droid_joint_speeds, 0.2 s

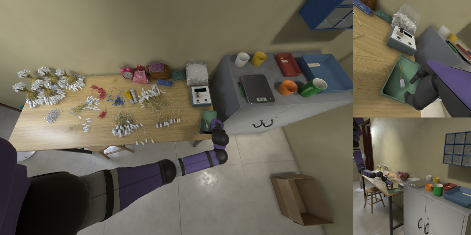R joints -10 19 77 -65 -55 13, 449 263 48, -4 3 -100, 43 90 1, 9, tips 15 28 121, 15 68 123, 7 36 86, -8 31 78, -18 32 70. Torso joints 306. Base. Camera 204 56 813, 3 36 -93, 100 -8 0

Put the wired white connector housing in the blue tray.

[-0.13, -0.34, 0.45, 0.71, -0.07, 0.12, 0.96, 0.000, -0.007, 0.004, 0.000, 0.003, 0.004, -0.001, 0.000, -0.001, -0.005, 0.002, 0.005, -0.001, -0.001, 0.002, 0.000, 0.000, 0.000, 0.00]
